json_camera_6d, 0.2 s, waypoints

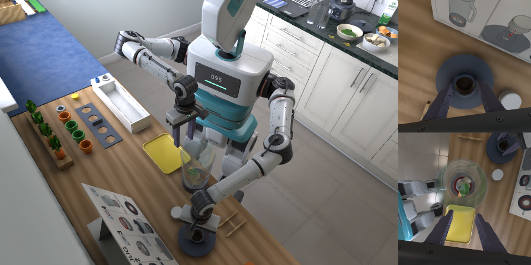R -59 28 1108, -7 67 74, -77 44 -46, 55. L -7 385 1076, -7 66 75, -94 -29 16, 55. Base. Camera 1939, 7 -66 -75
{"right": {"position": [-0.059, 0.028, 1.108], "rotation": [0.632, 0.603, -0.487, -0.772, 0.436, -0.463], "gripper": 0.055}, "left": {"position": [-0.007, 0.385, 1.076], "rotation": [-0.324, 0.693, -0.644, -0.944, -0.287, 0.165], "gripper": 0.055}, "base": [0.000, 0.000, 0.000]}

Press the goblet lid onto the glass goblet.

{"right": {"position": [-0.099, 0.002, 1.128], "rotation": [0.632, 0.607, -0.481, -0.772, 0.438, -0.460], "gripper": 0.055}, "left": {"position": [-0.007, 0.385, 1.076], "rotation": [-0.323, 0.693, -0.644, -0.944, -0.287, 0.165], "gripper": 0.045}, "base": [0.000, 0.000, 0.000]}
